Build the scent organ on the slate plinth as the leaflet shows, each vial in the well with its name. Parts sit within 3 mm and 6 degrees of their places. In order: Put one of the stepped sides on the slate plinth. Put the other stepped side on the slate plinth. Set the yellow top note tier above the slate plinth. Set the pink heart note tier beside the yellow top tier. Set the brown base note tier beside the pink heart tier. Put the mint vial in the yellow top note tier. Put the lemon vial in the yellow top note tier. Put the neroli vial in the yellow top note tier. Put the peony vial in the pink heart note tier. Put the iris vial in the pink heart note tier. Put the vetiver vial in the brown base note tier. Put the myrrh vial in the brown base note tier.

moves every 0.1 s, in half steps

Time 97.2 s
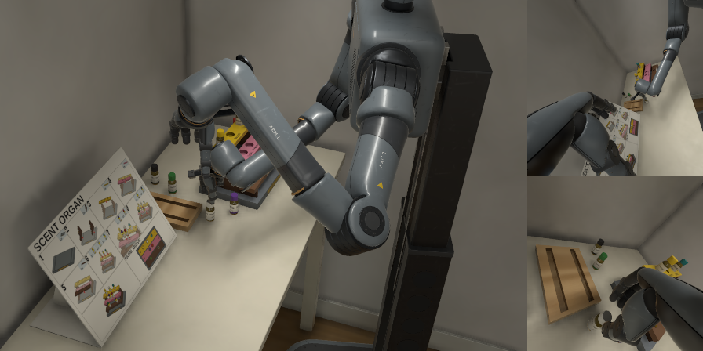C537 R474811636500600499472501596034t517521624i526572625m506572625r487540566e559742654 L475703531500600500528500404096t517513622i529394623m506393625r482393621e547705481

R502536501
R499524502
R500510500499500502500
hold
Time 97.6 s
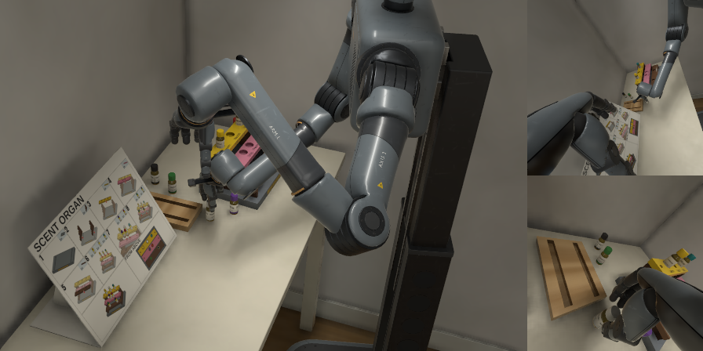C537 R474817636500600499472501596034t517521624i526572625m506572625r487540566e558742653 L475703531500600500528500404096t517513622i529394623m506393625r482393621e547705481

hold
hold
Rt500504500i500497500m500497500
Rt500506500i500495500m500495500
Rm500495500
